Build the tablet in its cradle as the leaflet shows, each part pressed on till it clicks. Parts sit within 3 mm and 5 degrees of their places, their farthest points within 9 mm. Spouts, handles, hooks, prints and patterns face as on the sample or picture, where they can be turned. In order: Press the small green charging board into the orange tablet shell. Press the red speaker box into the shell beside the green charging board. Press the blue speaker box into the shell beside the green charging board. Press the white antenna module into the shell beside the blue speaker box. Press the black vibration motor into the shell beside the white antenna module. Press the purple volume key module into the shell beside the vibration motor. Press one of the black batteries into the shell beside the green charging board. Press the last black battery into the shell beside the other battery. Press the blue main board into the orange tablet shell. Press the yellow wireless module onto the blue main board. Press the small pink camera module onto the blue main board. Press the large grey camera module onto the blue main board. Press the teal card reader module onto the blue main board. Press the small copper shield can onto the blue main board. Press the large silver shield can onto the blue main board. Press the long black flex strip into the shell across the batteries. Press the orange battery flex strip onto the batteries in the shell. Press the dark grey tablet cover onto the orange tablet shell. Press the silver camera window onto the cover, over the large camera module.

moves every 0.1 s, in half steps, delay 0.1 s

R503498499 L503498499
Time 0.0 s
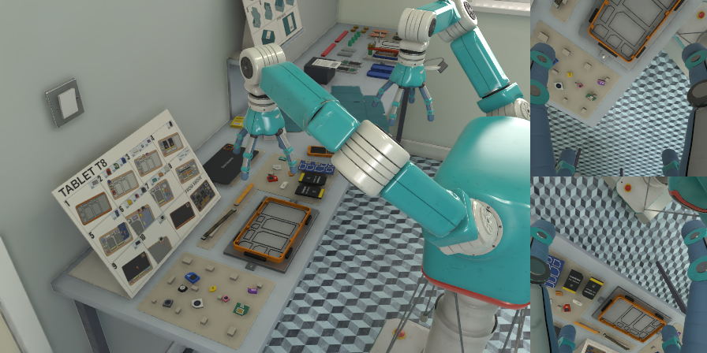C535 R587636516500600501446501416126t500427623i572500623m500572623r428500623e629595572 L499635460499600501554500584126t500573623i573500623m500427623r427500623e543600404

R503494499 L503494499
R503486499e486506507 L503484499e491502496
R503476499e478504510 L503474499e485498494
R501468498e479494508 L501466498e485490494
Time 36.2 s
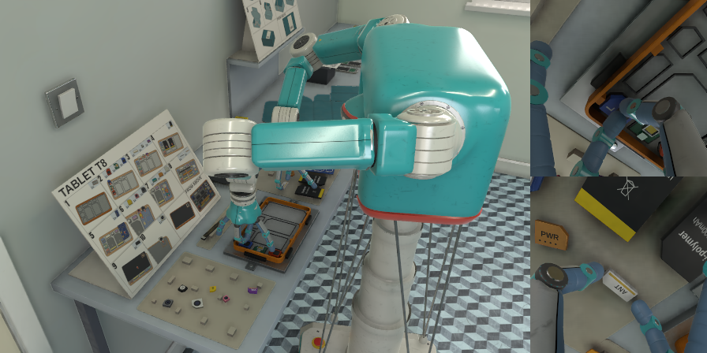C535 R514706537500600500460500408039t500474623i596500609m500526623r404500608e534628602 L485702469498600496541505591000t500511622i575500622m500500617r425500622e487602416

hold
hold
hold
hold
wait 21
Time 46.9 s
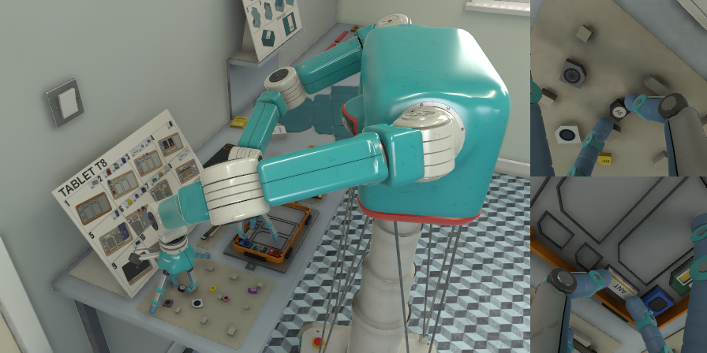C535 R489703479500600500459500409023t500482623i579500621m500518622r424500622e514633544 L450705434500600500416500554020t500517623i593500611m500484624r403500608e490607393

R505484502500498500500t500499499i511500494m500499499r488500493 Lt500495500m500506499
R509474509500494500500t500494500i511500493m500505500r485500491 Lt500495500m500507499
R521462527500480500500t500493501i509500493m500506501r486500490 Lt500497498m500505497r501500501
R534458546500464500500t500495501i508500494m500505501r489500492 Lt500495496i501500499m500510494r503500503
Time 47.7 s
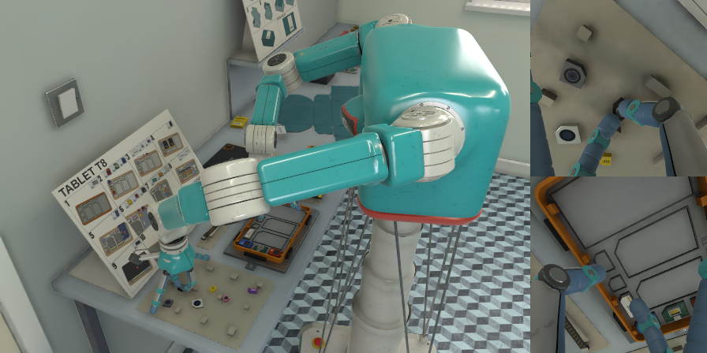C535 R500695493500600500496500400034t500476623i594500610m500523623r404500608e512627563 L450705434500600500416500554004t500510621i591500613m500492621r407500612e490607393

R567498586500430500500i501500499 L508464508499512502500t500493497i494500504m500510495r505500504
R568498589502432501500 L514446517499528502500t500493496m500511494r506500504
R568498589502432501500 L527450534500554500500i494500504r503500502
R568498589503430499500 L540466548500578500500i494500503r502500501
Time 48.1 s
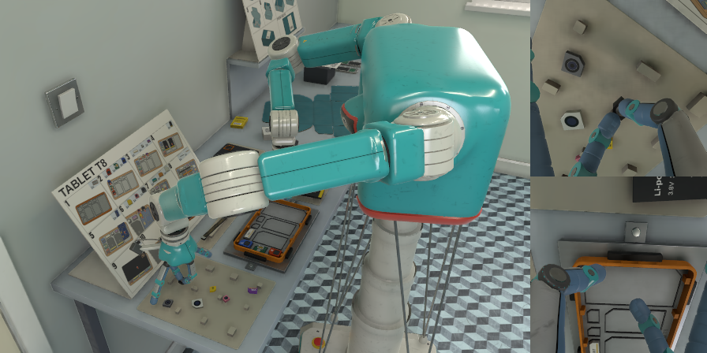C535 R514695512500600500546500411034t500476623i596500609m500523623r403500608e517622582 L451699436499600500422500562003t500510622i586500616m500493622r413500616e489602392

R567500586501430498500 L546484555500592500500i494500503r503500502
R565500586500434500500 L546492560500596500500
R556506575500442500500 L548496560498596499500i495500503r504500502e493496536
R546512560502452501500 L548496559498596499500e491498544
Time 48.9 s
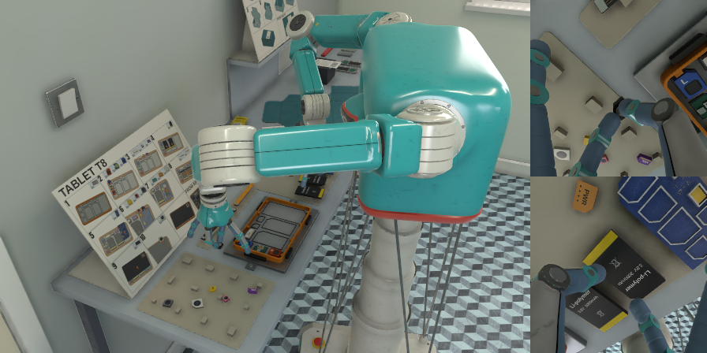C535 R536698540500600500595500468034t500476623i596500609m500523623r403500608e531613605 L470695461499600499546502589003t500510622i576500622m500493622r420500620e487598405

L546494560501596498500e499500552
L547498558499596497500
L546498560498596499500
L547500558498594499500
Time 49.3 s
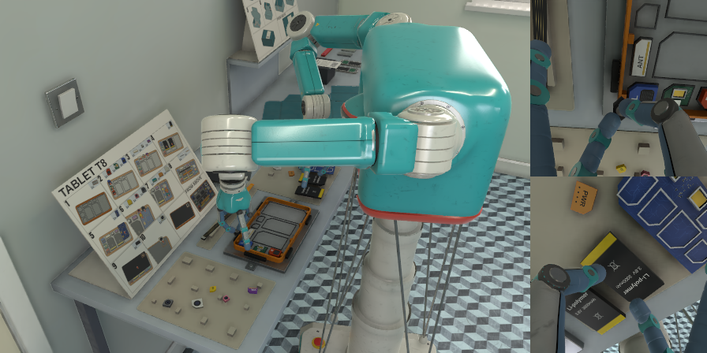C535 R536698541500600500595500469034t500476623i596500609m500523623r403500608e531613605 L480695474499600498594502535003t500510622i576500622m500493622r424500622e487599416

L543504552499588497500
L537512545499576497500
L526516531501550498500
L515514515500526500500
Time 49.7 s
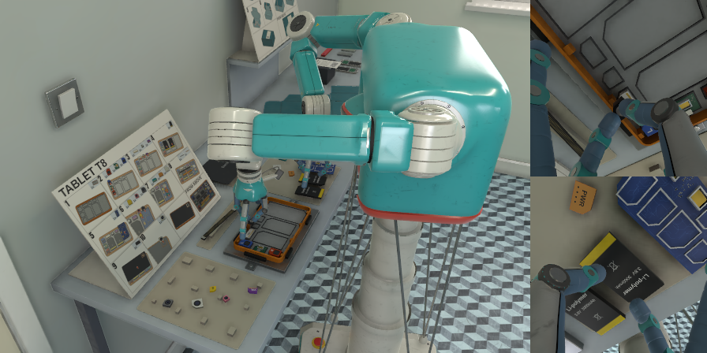C535 R536699541500600500595500469034t500476623i596500609m500523623r403500608e531613605 L488696484499600497597501477003t500510622i576500622m500493622r424500622e488602427

L507508505500512500500
L502502501
hold
hold
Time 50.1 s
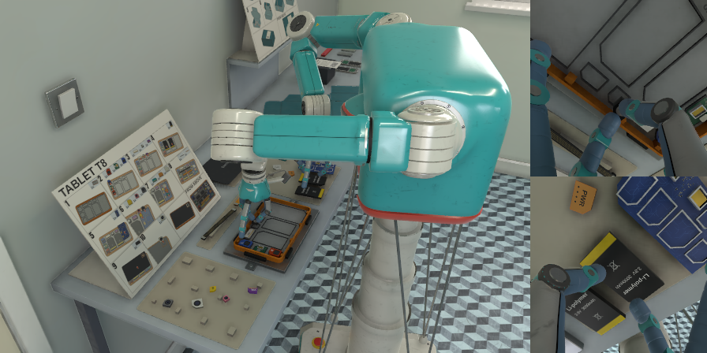C535 R536698541500600500595500469034t500476623i596500609m500523623r403500608e531613605 L491699487498600497591500459003t500510622i576500622m500493622r424500622e489604430

L501502503
L502508505500498500500
L503510503
L501510503
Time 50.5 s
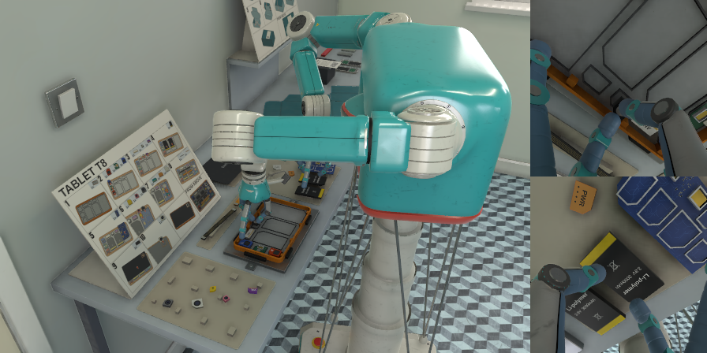C535 R536698541500600500595500469034t500476623i596500609m500523623r403500608e531613605 L491700488499600497592500460003t500510622i576500622m500493622r424500622e489605430

L502510501
L502506501
hold
hold
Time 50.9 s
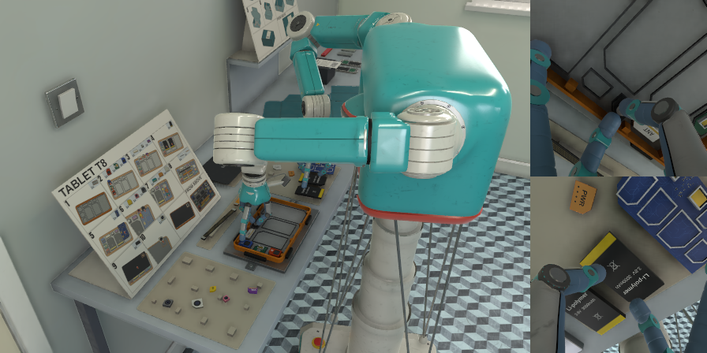C535 R536698541500600500595500469034t500476623i596500609m500523623r403500608e531613605 L491702488498600497592500460003t500510622i576500622m500493622r424500622e489607431

Li501500499
L503498499t500494497i506500497m500506496r495500497
L503492497503500497500t500498499i514500491m500500499r488500493
L504486495506500496500t500501500i515500491m500496501r485500491
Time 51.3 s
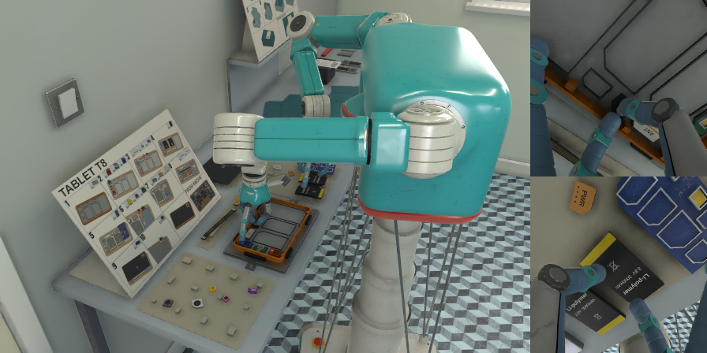C535 R536699541500600500595500469034t500476623i596500609m500523623r403500608e531613605 L491702488498600497592500460003t500510622i579500620m500493622r422500621e489606431

L504486495505500498500t500502501m500496502r486500491
Li509500493m500496502r490500492
Lm500498501r494500495
hold
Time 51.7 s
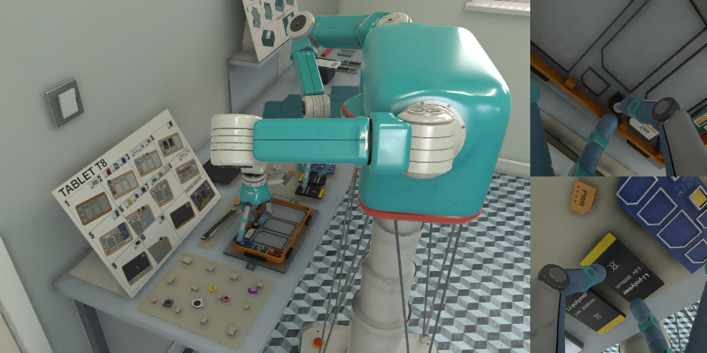C535 R536698541500600500595500469034t500476623i596500609m500523623r403500608e531613605 L492700488500600500592500460009t500511623i593500611m500489623r406500611e489605428

Lt500496500m500504500
L501498498t500495500m500505500
L501500498500502500500t500495500m500505500
L500504500t500495500m500506500
L500506500t500498499m500503498
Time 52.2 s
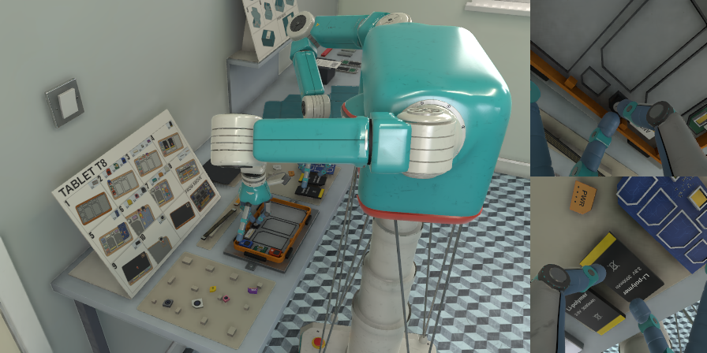C535 R536698541500600500595500469034t500476623i596500609m500523623r403500608e531613605 L491700488500600500591500459001t500507623i594500611m500493624r405500609e489605428

L503506499t500494497i501500499m500509495r501500500
L503508499t500491495i498500502m500514492r503500503
L503512499t500493497i495500504m500510495r506500505
L503518499t500491495i495500504m500514492r505500504
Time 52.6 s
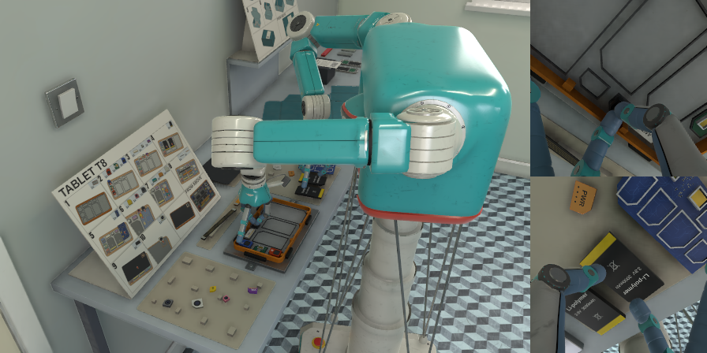C535 R536698541500600500595500469034t500476623i596500609m500523623r403500608e531613605 L491702488500600500591500459000t500505623i593500611m500496622r407500611e489607428

L503526499i495500504r505500504
L503530499i496500503r505500503
R499498502 Li496500502
L503528499i497500502r502500502
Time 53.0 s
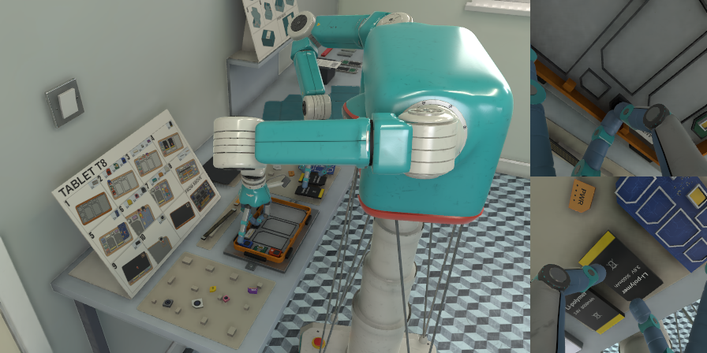C535 R536698541500600500595500469034t500476623i596500609m500523623r403500608e531613605 L491702488499600500591501459000t500504622i588500616m500496622r413500616e489607429

L501514498i498500501r505500503
L501500498i496500502r506500503
L501496498r504500502
Li496500502r503500502
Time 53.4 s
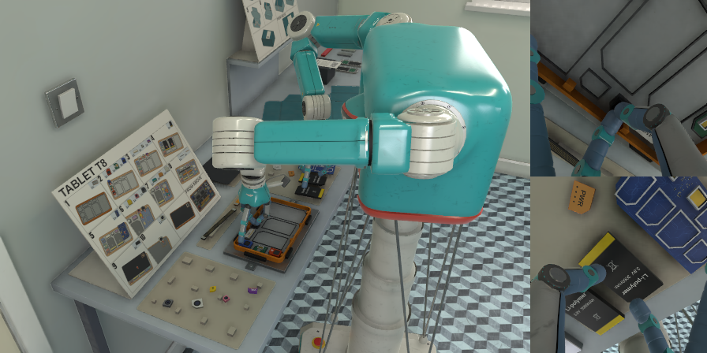C535 R536699541500600500595500469034t500476623i596500609m500523623r403500608e531613605 L491702488500600500591500459000t500505623i584500618m500496622r417500618e489607428

Li496500502r504500502
Li496500502r503500501
Lm500513492r501500500
Lt500494496i503500498m500509494r494500497
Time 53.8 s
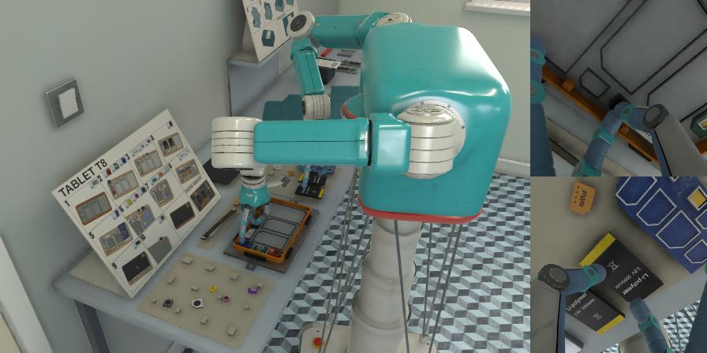C535 R536698541500600500595500469034t500476623i596500609m500523623r403500608e531613606 L491702488500600500591500459000t500505623i578500621m500496623r423500621e489607428

Lt500500499i511500493m500501498r488500493
Lt500504500i511500493m500496500r485500490
Li511500493r486500490
Li508500494m500497501
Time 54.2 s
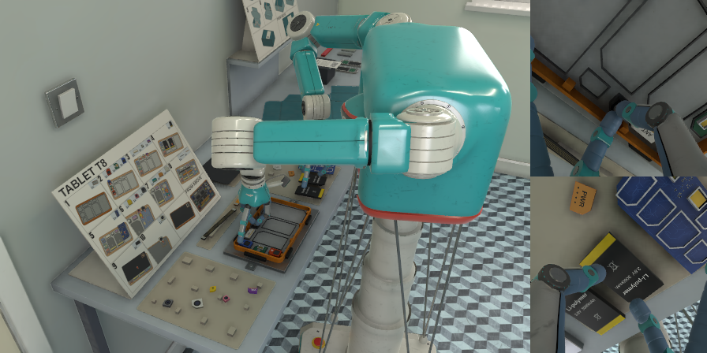C535 R536698541500600500595500469034t500476623i596500609m500523623r403500608e531613606 L491702488500600500591500459000t500507623i587500615m500494622r411500614e489607428

Li507500495
Li505500496
L501496498
L502488496500494500500i501500499m500498500
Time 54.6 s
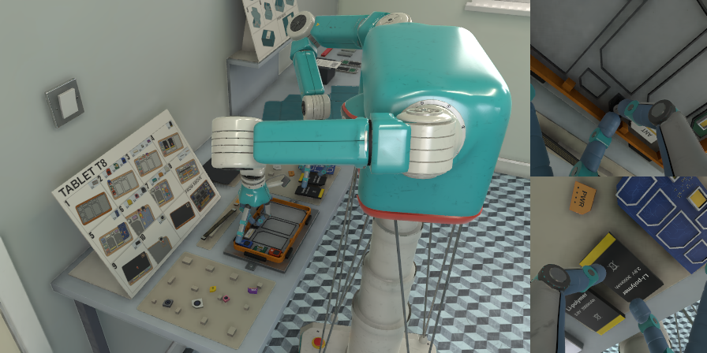C535 R536698541500600500595500469034t500476623i596500609m500523623r403500608e531613606 L491702488500600500591500459003t500509623i596500609m500492623r404500609e489607428

L501478492500486500500i502500498m500499500
L500470480500464500500
L501466468500442500500
L499474458498422499500e493472462
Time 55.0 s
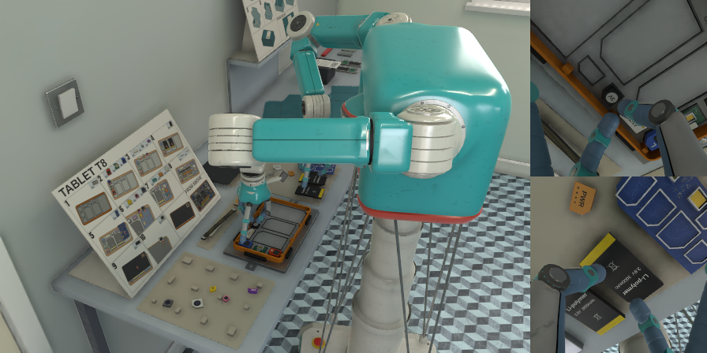C535 R536698541500600500595500469034t500476623i596500609m500523623r403500608e531613606 L491697484500600500598500478004t500509623i595500610m500491623r404500608e488604425

L500486452498412499500
L500492450498406499500
L500496450498406499500
L500498450498406499500
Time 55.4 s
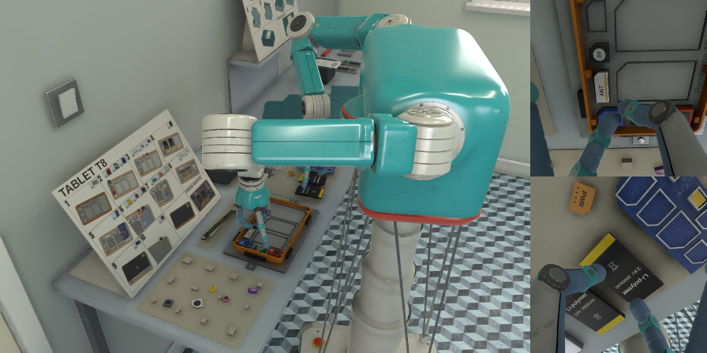C535 R536698541500600500595500469034t500476623i596500609m500523623r403500608e531613606 L491695474500600500591500542004t500509623i595500610m500491623r404500608e487599416

L500498450499406502500
L500498450499406502500
L500498450498406499500e504496456
L500496450498406499500e507498450
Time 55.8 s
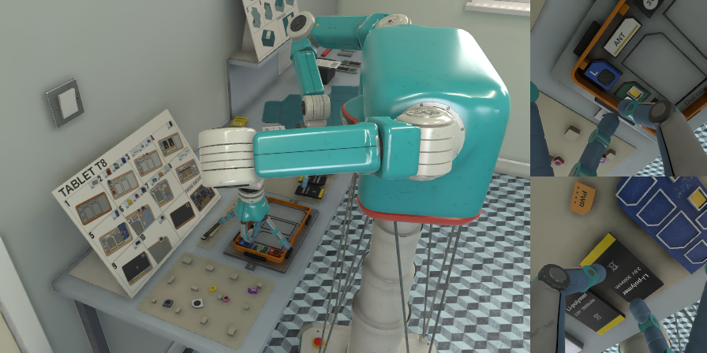C535 R536698541500600500595500469034t500476623i596500609m500523623r403500608e531613606 L490695463500600500542500591004t500509623i595500610m500491623r404500608e487600405

L500496452498406499500e508504451
L500498450500406500500
L500498450500406500500
L500498450498406499500
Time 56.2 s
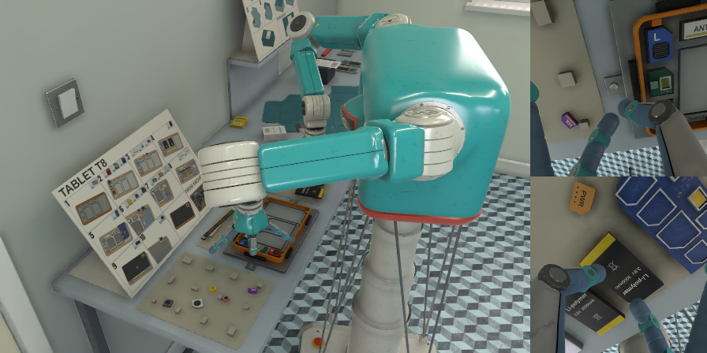C535 R536698541500600500595500469034t500476623i596500609m500523623r403500608e531613606 L490695452500600500473500596004t500509623i595500610m500491623r404500608e489600394

L500498452498406499500
L500498452498406499500e518504455
L500500452497408501500e519502452
L502506457499418502500e520510461
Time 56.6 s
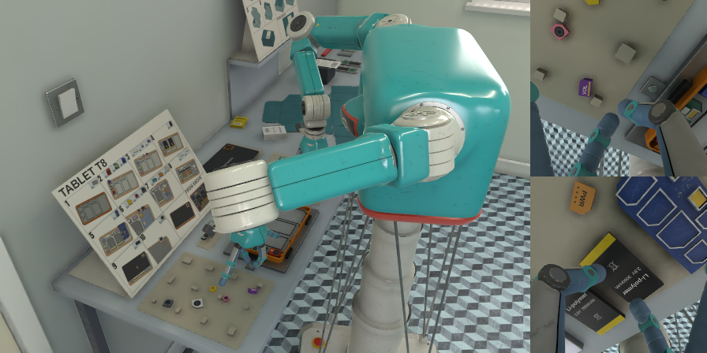C535 R536698541500600500595500469034t500476623i596500609m500523623r403500608e531613606 L490695441500600500417500556004t500509623i595500610m500491623r404500608e493601382

L501512463500430500500e517510466
L500514476500450500500e511512481
L500514485498470499500e507516490
L501504494500488500500
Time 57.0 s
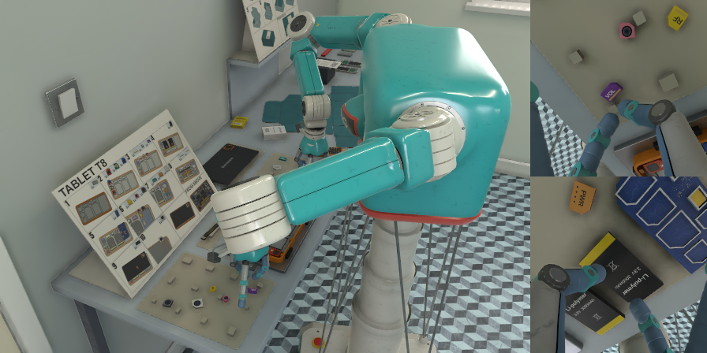C535 R536698541500600500595500469034t500476623i596500609m500523623r403500608e531613606 L490698434500600500401500513004t500509623i595500610m500491623r404500608e496603375

hold
hold
hold
L503506499500500500500t500505500m500495500
L503516497500498500500t500511500m500489500
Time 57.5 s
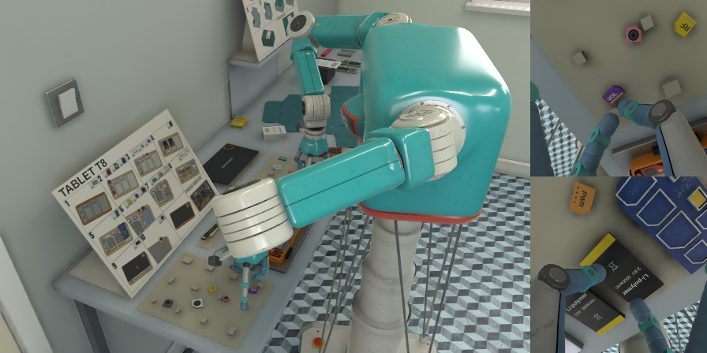C535 R536698541500600500595500469034t500476623i596500609m500523623r403500608e531613606 L490699434500600500401500510004t500509623i595500610m500491623r404500608e497604374

L504526495m500490500
L504528495500498500500
L503520497
L503512499
